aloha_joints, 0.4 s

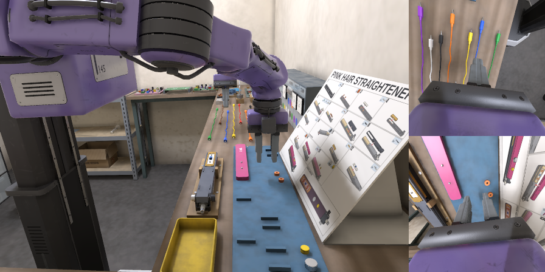R joints 86 16 75 81 63 88 -48, 511 -16 69, 0 0 -100, 100 -2 0, 28. L joints 97 94 70 107 80 88 -108, 403 414 121, -1 -34 -94, -100 2 0, 0. Torso joints 784. Base. Camera 423 -661 348, -10 94 -32, 99 9 -7
[1.692, 1.633, 1.223, 1.873, 1.397, 1.536, -1.879, 0.00, 1.500, 0.276, 1.312, 1.420, 1.097, 1.534, -0.844, 0.30, 0.784, 0.000, 0.000, 0.000]

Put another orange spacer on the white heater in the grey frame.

[1.692, 1.634, 1.223, 1.874, 1.397, 1.536, -1.880, 0.00, 1.443, 0.234, 1.298, 1.231, 1.120, 1.478, -0.961, 0.30, 0.784, 0.000, 0.000, 0.000]
